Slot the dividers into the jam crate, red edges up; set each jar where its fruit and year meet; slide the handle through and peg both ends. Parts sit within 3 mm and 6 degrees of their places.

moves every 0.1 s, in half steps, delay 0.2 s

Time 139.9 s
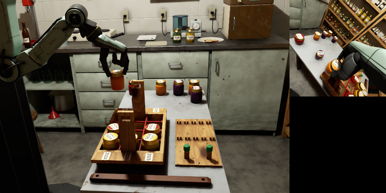C523 R470581504501600501597499525027t519524649i520586650m508554576r487551567e369569504

R537498409
R550504411
R558516418
R556532430
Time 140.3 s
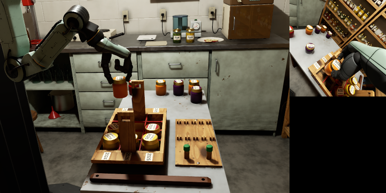C523 R477581483501600500597499525027t519524649i520586650m508554576r487551567e382570501

R542554447
R528568465
R514564482
R506550494
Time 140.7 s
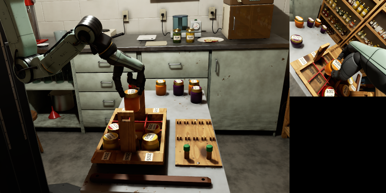C523 R487593471500600501597500525027t519524649i520586650m508554576r487551567e389569496

R501534498
R500520500
hold
R499500502500500500500
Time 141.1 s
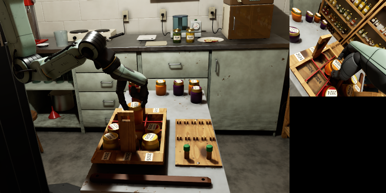C523 R488601470500600500597500524027t519524649i520586650m508554576r487551567e388569497

hold
hold
hold
R500506500
